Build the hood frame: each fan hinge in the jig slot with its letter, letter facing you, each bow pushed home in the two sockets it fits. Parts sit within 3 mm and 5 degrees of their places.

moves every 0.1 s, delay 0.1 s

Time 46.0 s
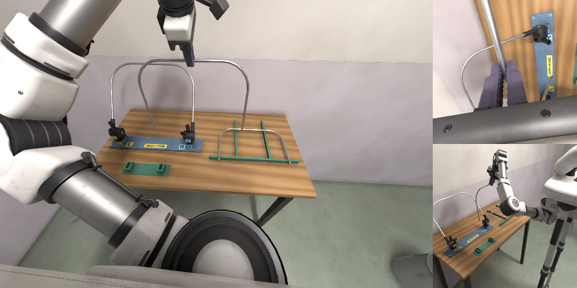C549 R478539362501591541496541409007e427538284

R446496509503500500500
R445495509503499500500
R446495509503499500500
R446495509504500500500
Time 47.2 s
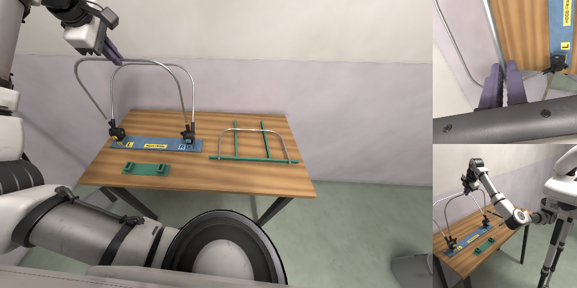C549 R425542369501586550496550414007e418548271

hold
R501500500
R501501501500501499500
R500503502
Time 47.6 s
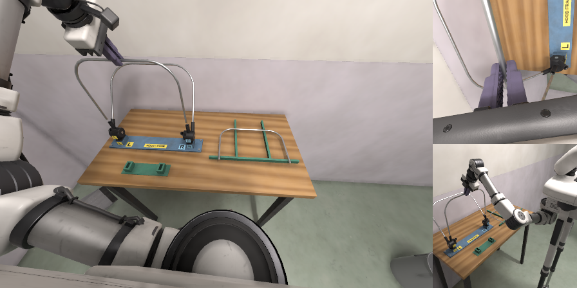C549 R425542369501586550496550414007e418548271

R500503503499500500500
R500503503499500500500
R501503502
R500504502499500500500
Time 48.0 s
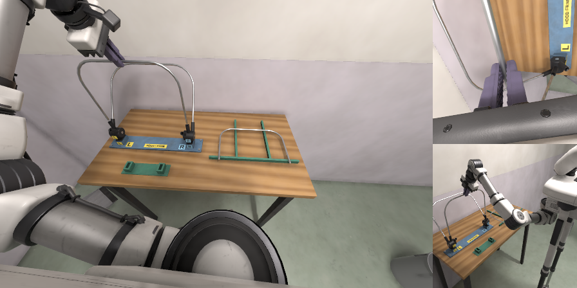C549 R425543371502587549496549413007e418548272

R500504501499500500500
R500505501
R500506500
R500505499
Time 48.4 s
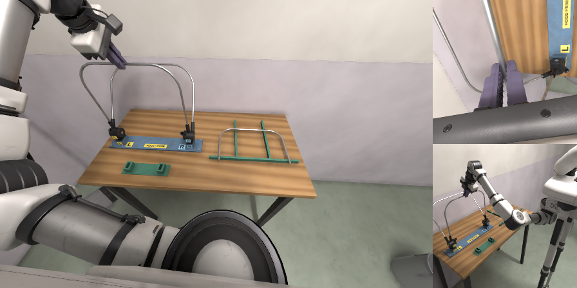C549 R425545371502587549496549413007e418549272

R500505499
R500505500
R500506500
R500506500
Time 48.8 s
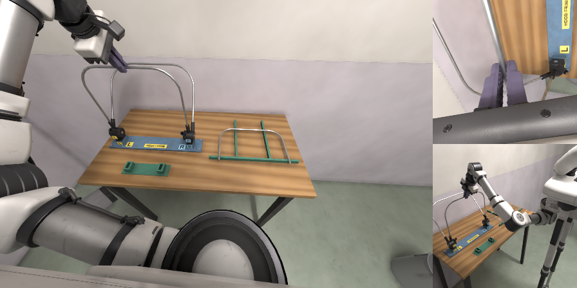C549 R425548371502587549496549413007e417551271

R500506500
R500505500
R500505499
R500505499
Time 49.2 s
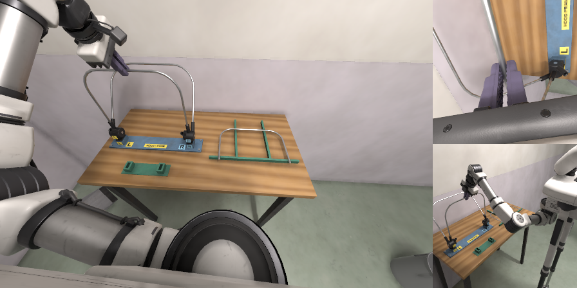C549 R425550371502587549496549413007e417552271

R500506499
R500506500
R500506500
R500505500
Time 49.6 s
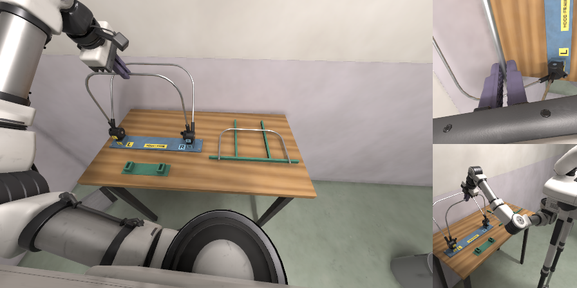C549 R425553371502587549496549413007e416554270

R500507500
R500500501
hold
R500500501
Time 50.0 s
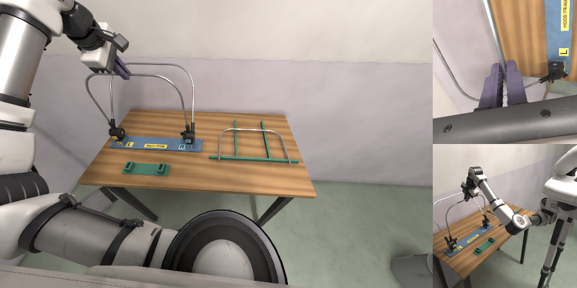C549 R425553371502587549496549413007e416554269

hold
hold
hold
R500501504
R501502508500500500525
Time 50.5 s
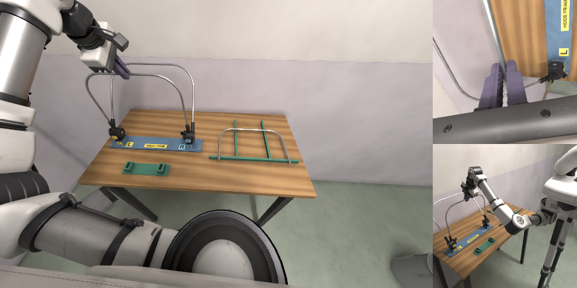C549 R425553371502587549496549413007e416554270

R501502508
R500503504
hold
hold
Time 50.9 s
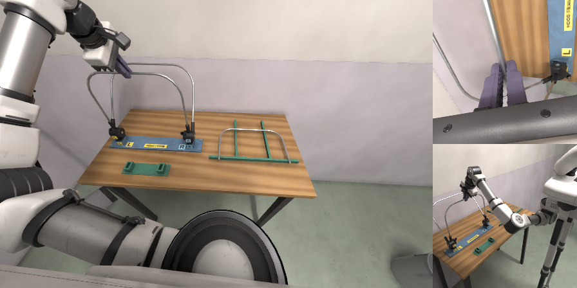C549 R425553373502587549496549413007e417554272

hold
hold
hold
hold
R500488493
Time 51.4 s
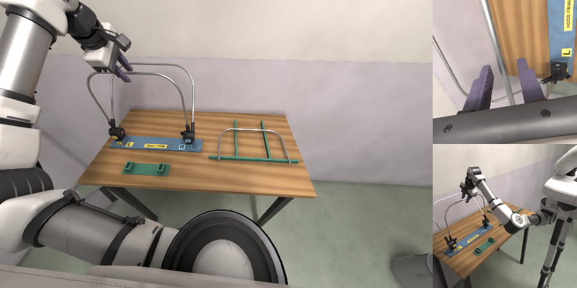C549 R425554373502587549496549413032e417554272

R502475486
R512469481
R524473480499500500500
R538486485
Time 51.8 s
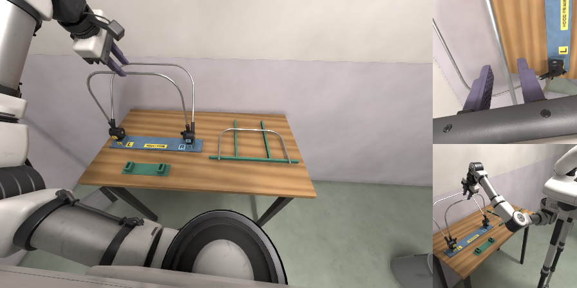C549 R427546369502587549496549413032e417550270

R549499491498500500500
R554507495
R555508495
R554507494499500500500
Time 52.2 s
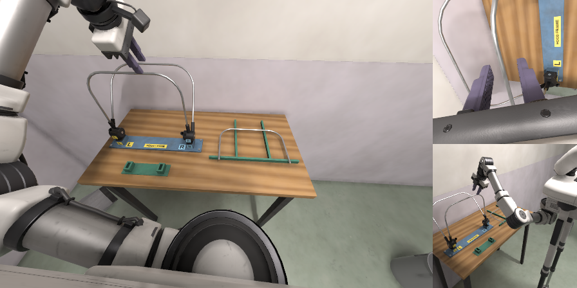C549 R446543364502588547496547412032e419546270

R554507494498500500500
R554507495
R554508495498500499500
R553510496
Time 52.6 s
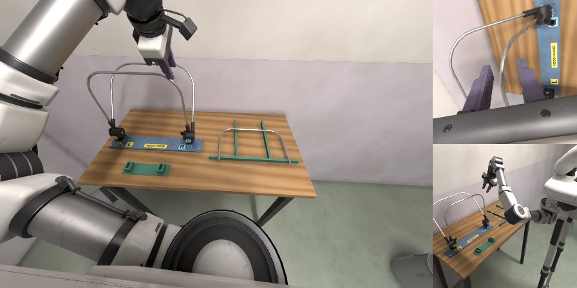C549 R468546362501589546496546411032e422542274

R553514498498501500497
R551518500498501500497
R550522503
R547526505499500500500e516504534
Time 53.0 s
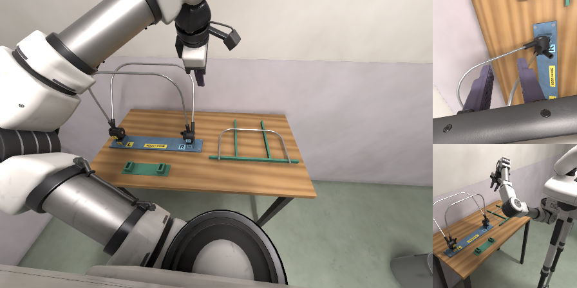C549 R490552361501590543495543410029e427537283

R544530507498500500496e516513540
R540535510e517513537
R537538512499500499497
R534540514499500499500
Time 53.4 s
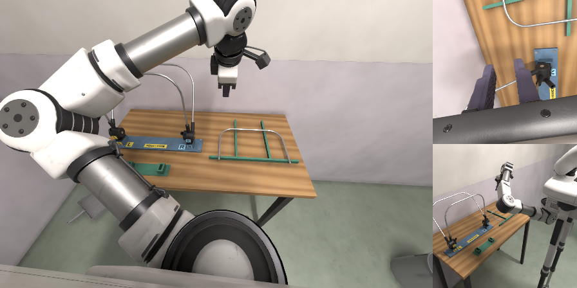C549 R509564364501591541496541409025e434539298

R531542515498500500500
R529543516
R529543516499500500500
R529543517499500499500
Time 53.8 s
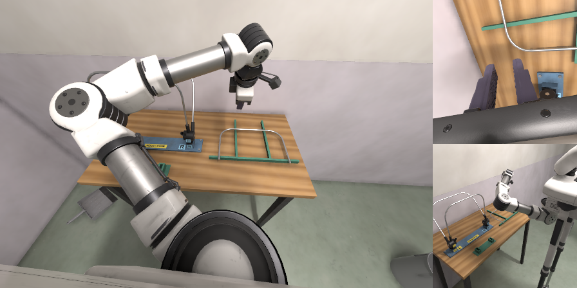C549 R522581371501592539496539408022e442543309

R528543517498500500500
R527543517
R527543516499501500500
R523542516499500499500
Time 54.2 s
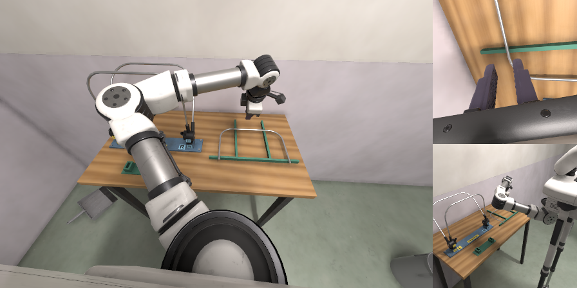C549 R534599378501593537496537407022e451549320

R518539515
R511532513e511521512
R506525510500500500500
R502515506
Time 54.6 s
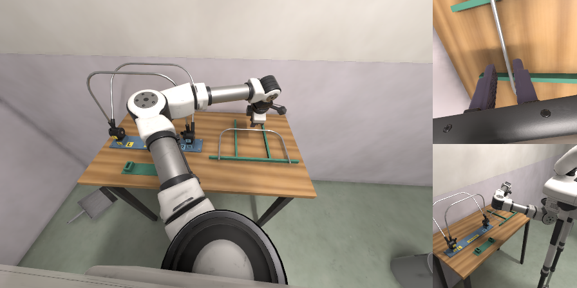C549 R541615384501593536496536407022e458557327

hold
hold
hold
R501510504
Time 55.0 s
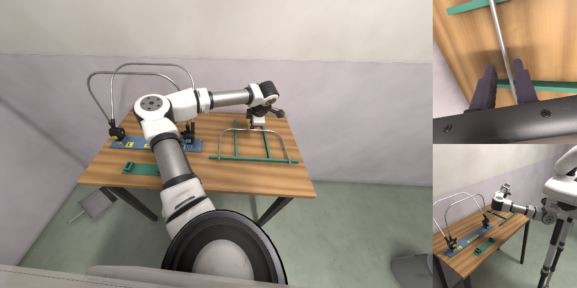C549 R542619385501593536496536407022e459560328

R502521508500501500500
R502526510
R501523509
R500521508500500501500
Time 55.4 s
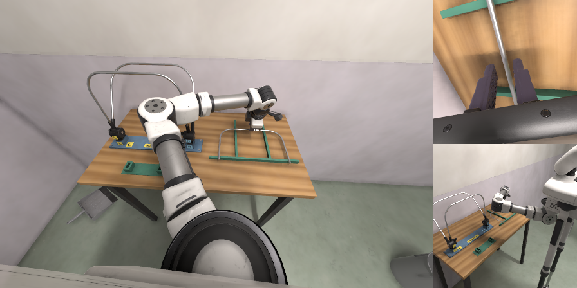C549 R543626388501593535495535407022e461563329

R500519507500500501478
R501513505
hold
hold
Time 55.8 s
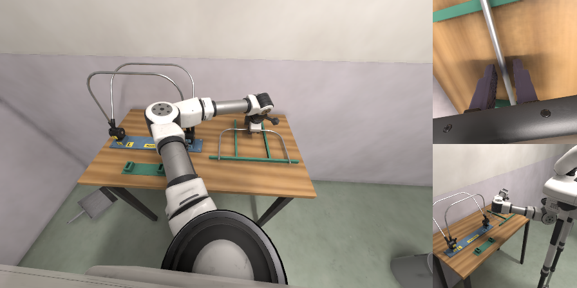C549 R543634391501594535495535407022e462567331

hold
hold
hold
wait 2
R500486498499500500507
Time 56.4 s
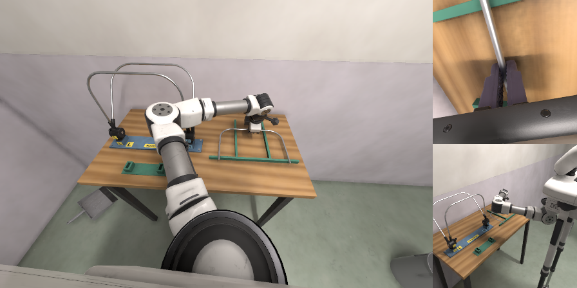C549 R543634391501593535495535407007e462567331

R499470495497500500500
R499458491496500500500
R499454487495500500500
R500454482495500500500
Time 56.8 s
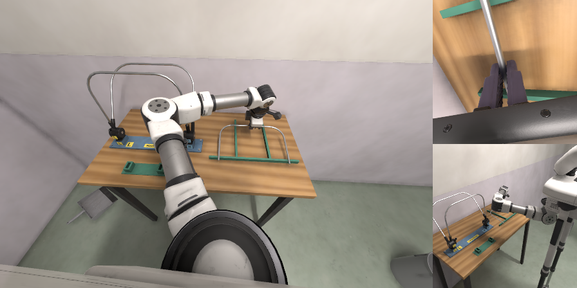C549 R542624389501595533495533406008e462562330

R499455478495500500507
R498458473495500500500
R498460470495500500500
R498464466495500500500
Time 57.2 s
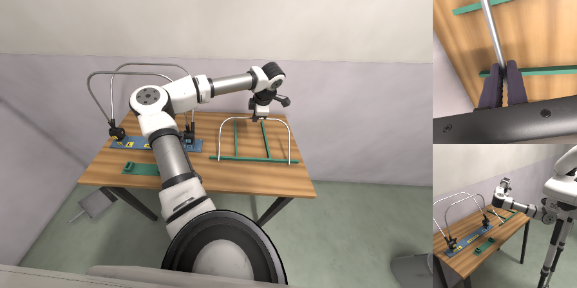C549 R542605380501596526495526404008e460553327

R497467462495500501500
R497472458495500501500
R497474457495499500500e492489490
R497470462496500500500
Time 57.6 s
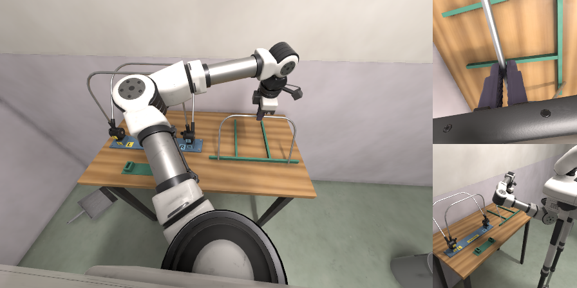C549 R541591365501598520495520402008e457545322

R497464471496500500500
R498457483
R496453494
R490453500
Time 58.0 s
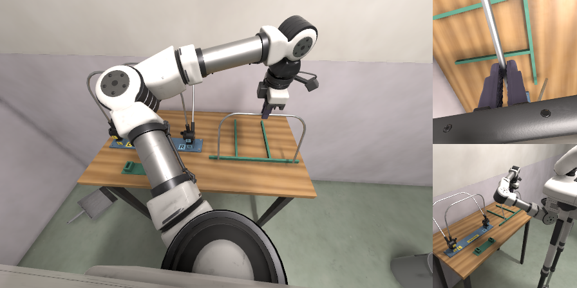C549 R540577352501599516495516401008e456539318

R485457501
R484464501
R486473501
R492485501
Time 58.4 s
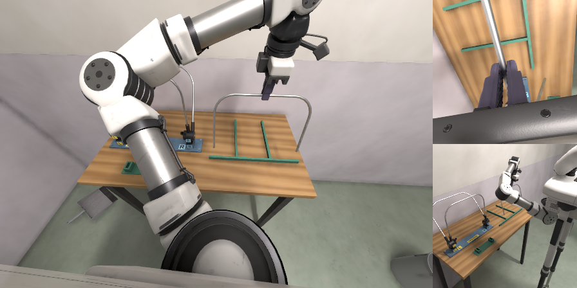C549 R535559352501599515495515401008e456532314

hold
hold
R500500500
R498499499501500500490
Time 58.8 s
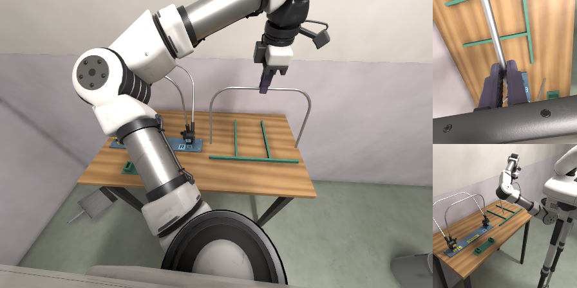C549 R533555353501599515495515401008e455531313

R488497494504500500500
R477494487507500500500
R465491480510500500500
R459490477512500499500
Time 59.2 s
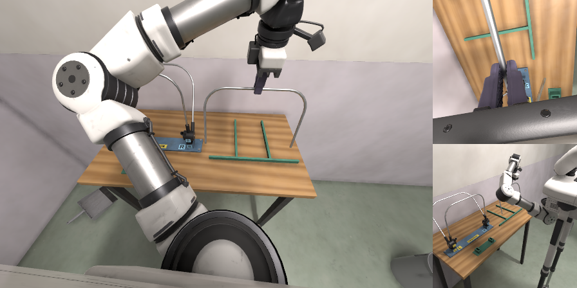C549 R527553349501597522495523403007e450531309

R456491477513500499500
R454492477513500499500
R453494479513500500500e460515449
R451496480512500500500e462517443
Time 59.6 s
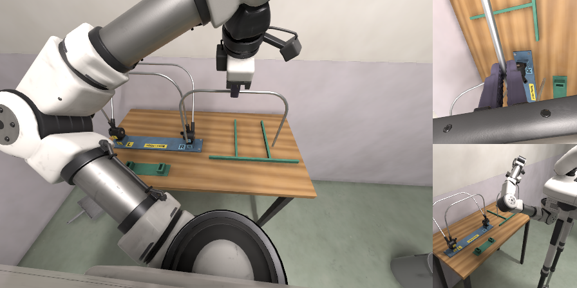C549 R509550339502591541495541409007e433537294

R450497483511500500500e466519437
R449498487511500499500e471522433
R448499491510499500500e476526436
R448499493509499500500e481536451
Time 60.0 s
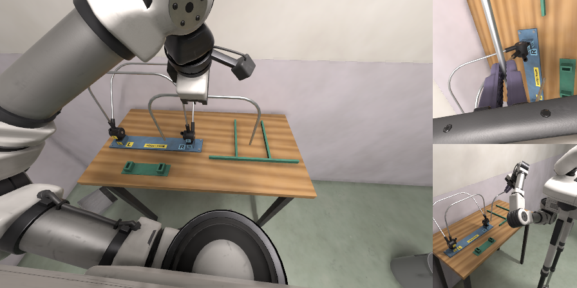C549 R488549333503583556496556417007e419545268

R448501497508500500500e486541461
R447502501507500499500e491535457
R447502503506500499500e495530459
R447502503506499500500e496535471
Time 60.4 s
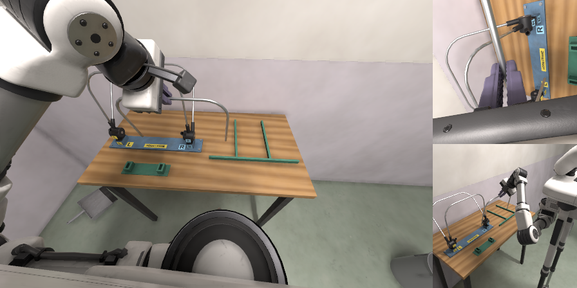C549 R466550331503576565496565424007e413560249

R447503504506499500500e498536481
R447503505506500500500
R447502504507500500500
R448504504507500500500
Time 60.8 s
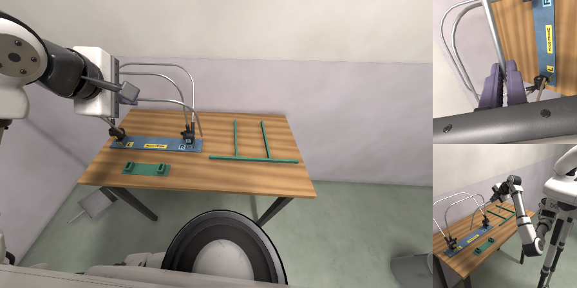C549 R444551333503570571496571430007e412574239

R453507507506499500500
R460511510504499500500
R475514512503500500500
R488516512
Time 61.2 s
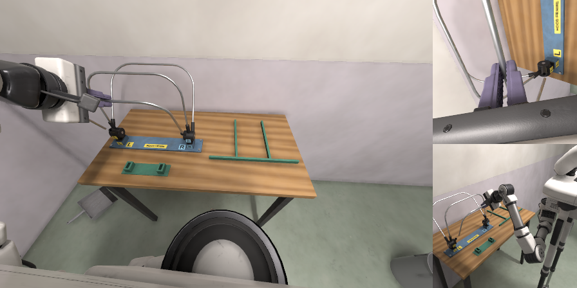C549 R425554336503565576496576435007e413586236

R498511509
hold
hold
hold
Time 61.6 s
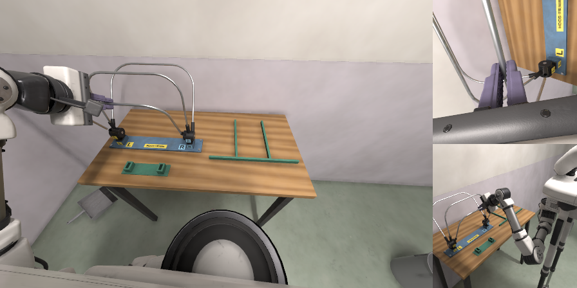C549 R424558339503564577496577436007e413590237

R500500500
R500501500
R500503501501499499500
R500504502
R500505502
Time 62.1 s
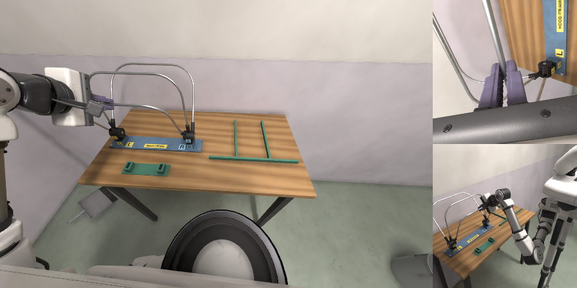C549 R424559339503564577497577437007e413591237

R500504502
R500504503
R500504503
R500504503
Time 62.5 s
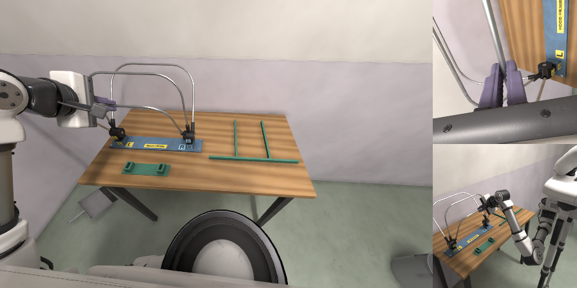C549 R424561340503564577497577437007e413592238

R500503503
R501503503
hold
hold
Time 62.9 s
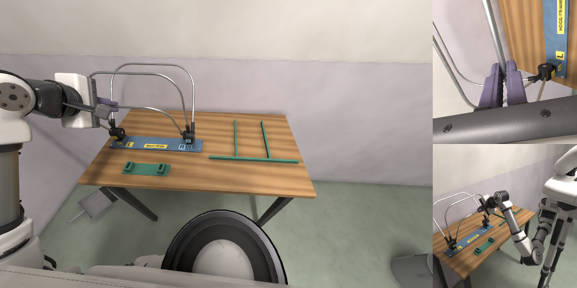C549 R424562341503564577497577436007e414593238

hold
R499505491
R499511483
R499516479500500499500
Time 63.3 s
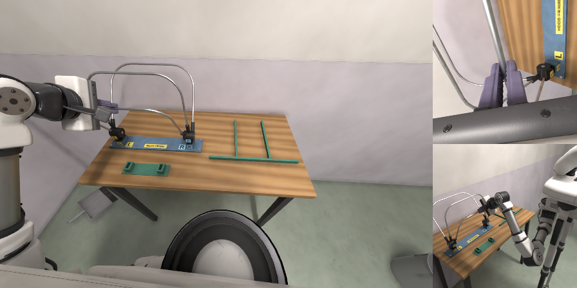C549 R424564339503563577497577437007e414594237

R499517482
R499517490
R500515498
R500512503499500500500
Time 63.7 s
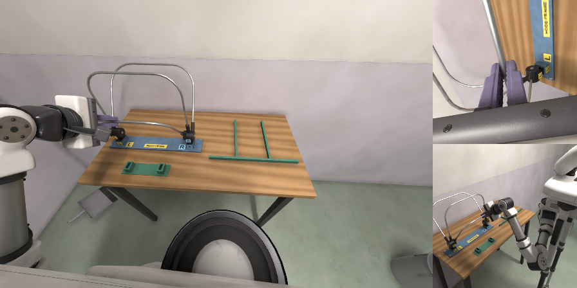C549 R423570333504563577497578437007e417602231

R500509504
R500505502
hold
hold
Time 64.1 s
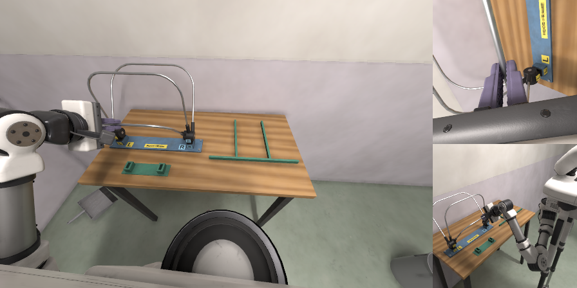C549 R423573334503563577497577437007e418605231

hold
R500504499
R500505495499500500525
R500505496
hold
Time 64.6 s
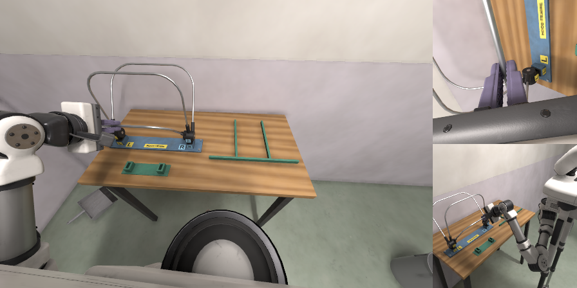C549 R423574333503564577497577436007e418606230

R500502501
hold
hold
hold
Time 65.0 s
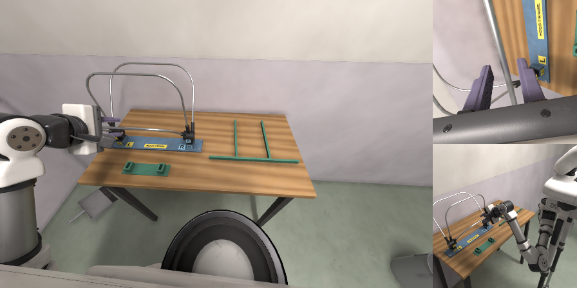C549 R423575333503564577497577436032e419606230

hold
hold
R500498499500500500505
R500492491
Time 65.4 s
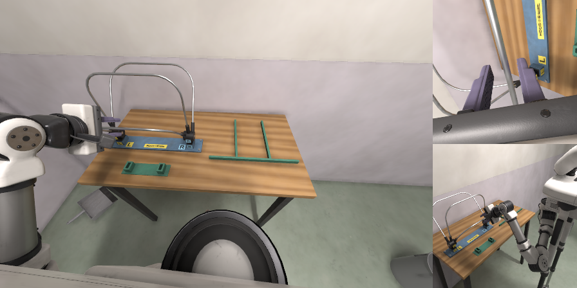C549 R423575333503564577497577436032e419606230

R499485482500500500527
R498476474
R498469472500500500540
R499467475e496481493
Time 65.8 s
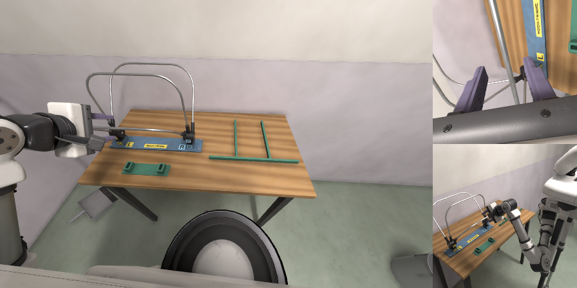C549 R423569326503564577497577436055e418603226

R499468479e495482499
R499473484
R499479488
R500488494
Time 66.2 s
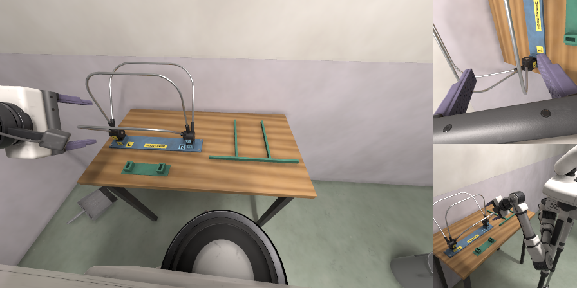C549 R423556317503564577497577436080e417595224

R500496498
hold
hold
hold
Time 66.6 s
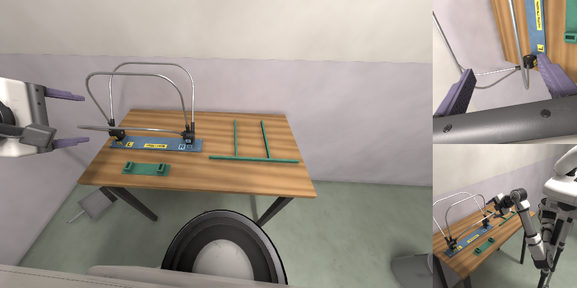C549 R423552315503564577497577436080e416592224

hold
hold
hold
hold
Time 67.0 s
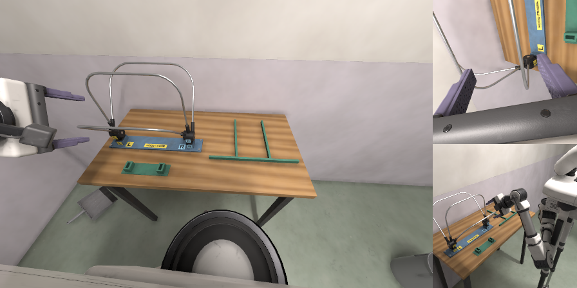C549 R423553315503564577497577436080e416592224

hold
hold
hold
hold
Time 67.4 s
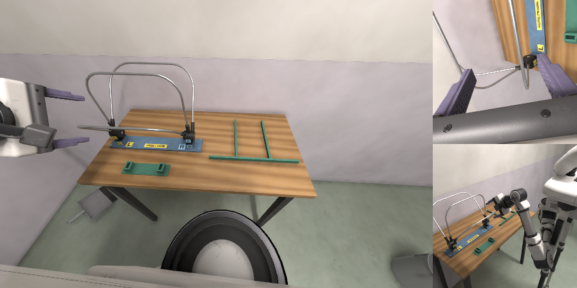C549 R423553315503564577497577436080e416592224

done
